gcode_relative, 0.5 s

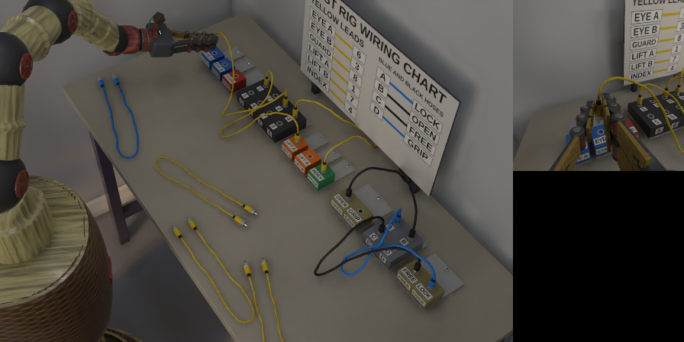R 523 657 150, 95 16 -27, 15 -99 -6, 13. Base. Camera 378 -916 1502, 11 62 -78, 99 -17 1

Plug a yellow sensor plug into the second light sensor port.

G91 G1 X26.1 Y8.2 Z-40.8 A-3.4 B-7.6 C13.0 S0.0
